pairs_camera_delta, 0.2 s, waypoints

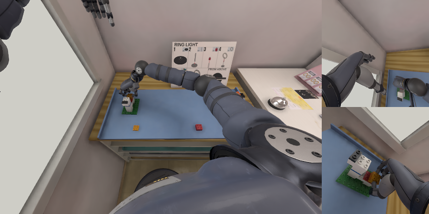R -196 -67 681, 1 60 80, -100 -2 2, 16, tips 17 25 107, 18 67 108, 6 45 63, -10 42 56, -22 42 51. L -198 -325 390, 0 60 80, 56 67 -50, 96, tips 15 12 123, 21 -106 124, 4 -106 125, -13 -107 122, -28 -104 102. Head -24 53. Camera 1429, 0 -60 -80

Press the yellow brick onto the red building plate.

R: position x=+0 y=+2 z=+3 rotation rx=+0.0 ry=+0.0 rz=+0.0 grip=-15 thumb thumb_x=+0 thumb_y=+13 thumb_z=-6 index index_x=+2 index_y=-16 index_z=-7 middle middle_x=+0 middle_y=+0 middle_z=+0 ring ring_x=+0 ring_y=+0 ring_z=+0 little little_x=+0 little_y=+0 little_z=+0 | L: position x=+0 y=+0 z=+0
